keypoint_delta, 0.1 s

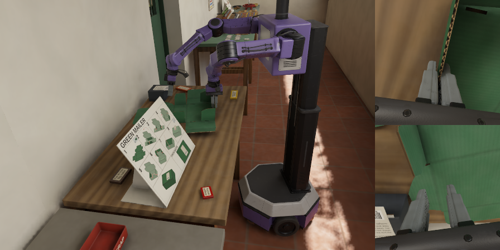R -164 683 1682, -20 98 0, -2 0 -100, 30. L 98 727 1543, -2 100 0, -100 -2 2, 8. Base. Camera 781, -4 48 88, 100 8 0

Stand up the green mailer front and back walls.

R500501500499499501499499501 L495501501515501500500500500 B500500500
